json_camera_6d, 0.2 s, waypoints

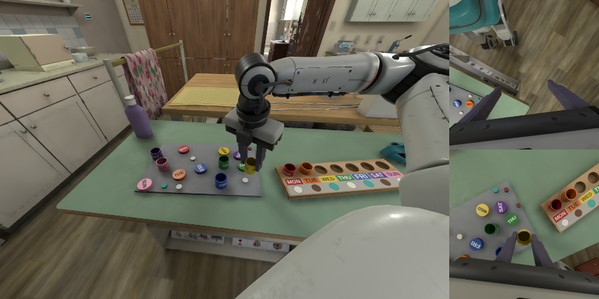R 81 40 457, 12 65 75, 78 41 -47, 39. L -392 112 145, 0 77 64, -85 34 -40, 128. Head -32 40. Camera 1363, 0 -77 -64
{"right": {"position": [0.081, 0.040, 0.457], "rotation": [0.614, -0.642, 0.460, 0.781, 0.408, -0.473], "gripper": 0.039}, "left": {"position": [-0.392, 0.112, 0.145], "rotation": [0.523, 0.547, -0.654, -0.852, 0.338, -0.399], "gripper": 0.128}, "head": [-0.550, 0.698]}

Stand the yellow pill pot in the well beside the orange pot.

{"right": {"position": [0.136, 0.035, 0.463], "rotation": [0.658, -0.621, 0.426, 0.741, 0.433, -0.513], "gripper": 0.036}, "left": {"position": [-0.392, 0.112, 0.145], "rotation": [0.524, 0.547, -0.653, -0.851, 0.338, -0.401], "gripper": 0.128}, "head": [-0.547, 0.701]}
